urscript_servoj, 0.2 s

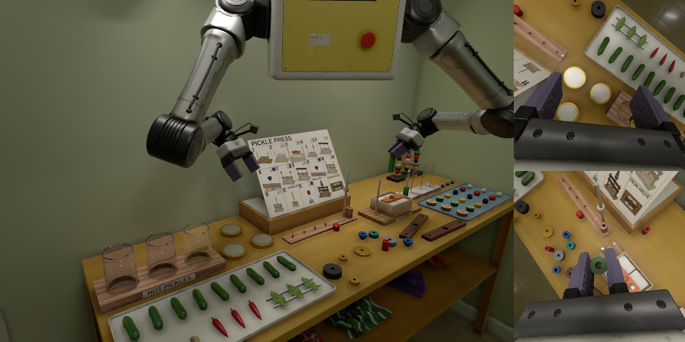R joints -21 47 4 104 91 -79 90, 297 -363 280, 0 71 -70, 100 1 0, 20. L joints -41 21 1 135 53 -104 76, 93 214 279, -35 -51 -79, -84 55 2, 94. Torso joints 741. Base. Camera -874 232 594, 95 -5 -31, -5 -100 0
servoj([-0.3629, 0.8145, 0.0656, 1.8229, 1.5875, -1.3763, 1.5645]) # right
rq_move(201) # right
servoj([-0.7165, 0.3747, 0.0202, 2.3494, 0.9286, -1.8141, 1.3315]) # left
rq_move(0) # left
set_torso([0.741])
set_base([0.000, 0.000, 0.0000])

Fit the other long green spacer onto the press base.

servoj([-0.3525, 0.8110, 0.0532, 1.7965, 1.5854, -1.3811, 1.5370]) # right
rq_move(254) # right
set_base([0.000, 0.000, 0.0001])
